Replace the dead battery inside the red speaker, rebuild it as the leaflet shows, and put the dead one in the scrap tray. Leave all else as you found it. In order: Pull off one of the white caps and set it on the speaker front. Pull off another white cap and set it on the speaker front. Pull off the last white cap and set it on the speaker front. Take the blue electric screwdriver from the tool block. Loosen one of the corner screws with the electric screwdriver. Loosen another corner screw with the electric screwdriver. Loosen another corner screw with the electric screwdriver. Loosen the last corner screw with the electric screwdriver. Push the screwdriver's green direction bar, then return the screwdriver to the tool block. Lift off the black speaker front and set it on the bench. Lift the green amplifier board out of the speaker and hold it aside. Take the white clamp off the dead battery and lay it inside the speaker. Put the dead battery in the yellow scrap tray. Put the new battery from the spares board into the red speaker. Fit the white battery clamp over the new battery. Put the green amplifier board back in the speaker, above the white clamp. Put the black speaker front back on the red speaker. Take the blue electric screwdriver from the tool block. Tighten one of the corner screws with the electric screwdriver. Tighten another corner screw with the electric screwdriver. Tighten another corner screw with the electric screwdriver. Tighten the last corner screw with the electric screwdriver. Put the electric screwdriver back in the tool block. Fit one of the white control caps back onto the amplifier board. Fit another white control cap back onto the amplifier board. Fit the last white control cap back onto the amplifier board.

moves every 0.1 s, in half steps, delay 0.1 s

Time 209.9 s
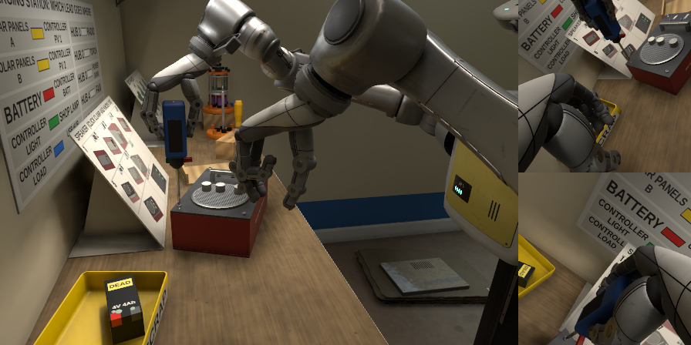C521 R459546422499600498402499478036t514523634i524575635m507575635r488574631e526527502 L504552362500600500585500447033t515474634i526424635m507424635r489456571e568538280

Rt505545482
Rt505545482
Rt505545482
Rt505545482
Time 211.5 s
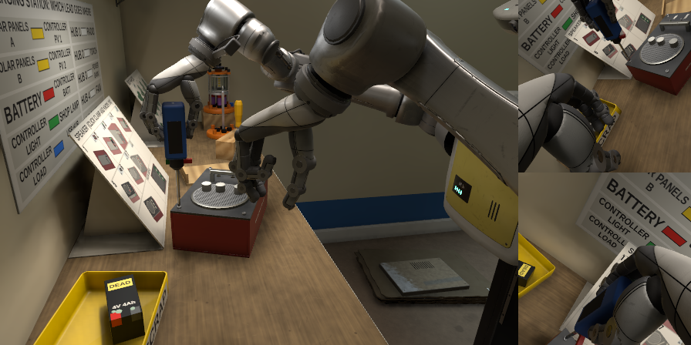C521 R459547422499600498402499478036t514523634i524575635m506575635r488574631e526528503 L504552362500600500585500447033t515474634i526424635m507424635r489456571e568538280

Rt505545482
R502516502t505545482
Rt505545482
Rt505545482
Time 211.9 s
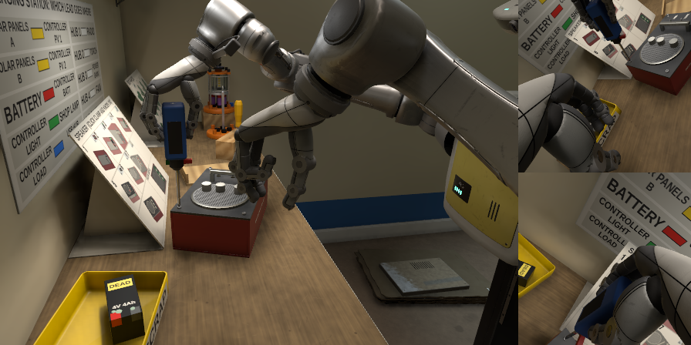C521 R459548422499600498402499478036t514523634i524575635m506575635r488574631e526528503 L504552362500600500585500447033t515474634i526424635m507424635r489456571e568538280

R500514504t505545482i498476492
Rt505545482
Rt505545482
Rt505545482r501493498
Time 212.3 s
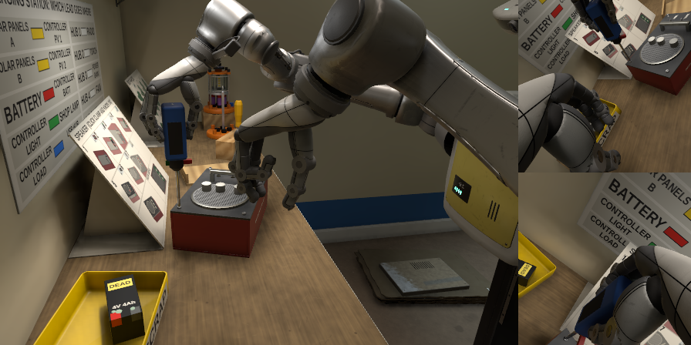C521 R459548422499600498403499476036t514523634i525574635m507576635r488575631e526528503 L504552362500600500585500447033t515474634i526424635m507424635r489456571e568538280

Rt505545482m499485495
Rt505545482
Rt505545482
Rt505545482
Rt505545482
Rt505545482
R500512502t505545482
R500504502t505545482
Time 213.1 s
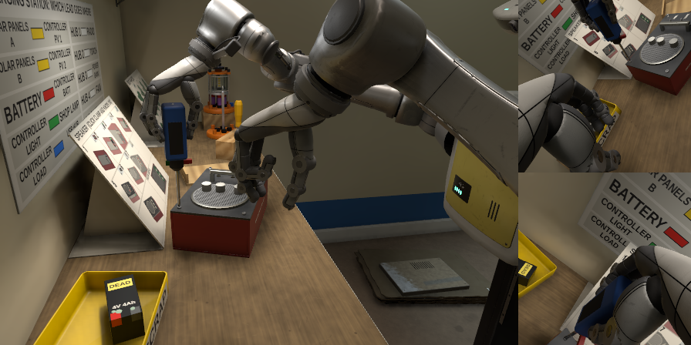C521 R459548422500600498403499476036t514523634i525574635m507576635r489575631e526528503 L504552362500600500585500447033t515474634i526424635m507424635r489456571e568538280

R500498504500498500500t505545482
R502496504500486500500t505545482
R504494504500480500500t505545482
R504490504500482500500t505545482
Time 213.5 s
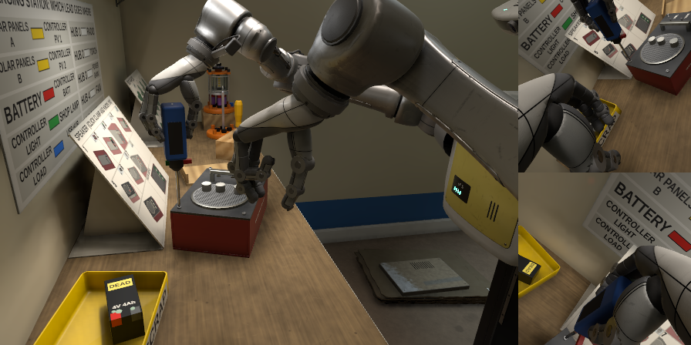C521 R459547422501600498406500467036t514523634i525575635m507576635r489574631e526528504 L503552362500600500585500447033t515474634i526424635m507424635r489456571e568538280

R504482506498490502500t505545482
R505468514t505545482
R509464533500502500500t505545482i498475491
R513474563500506500500t505545482
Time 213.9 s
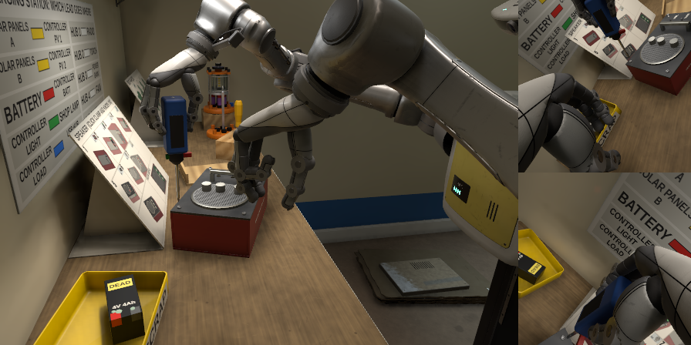C521 R459542426500600498407499463036t514523634i525575635m507576635r488574631e527526506 L503552362500600500585500447033t515474634i526424635m507424635r489456571e568538280

R517490587500508500500t505545482
R520496601500508500500t505545482e532502572
R520494601500508500500t505545482e538500573
R520494601500508498500t505545482e540502569
